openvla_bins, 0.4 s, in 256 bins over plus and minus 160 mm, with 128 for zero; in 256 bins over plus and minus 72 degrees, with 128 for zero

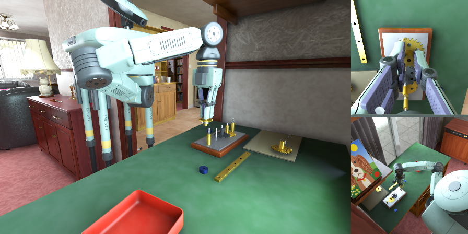R 105 -15 596, 1 97 26, -72 -17 67, 12. Base. Camera 1083, -1 -97 -25

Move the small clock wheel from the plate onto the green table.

93 175 110 128 128 128 13 128 128 128
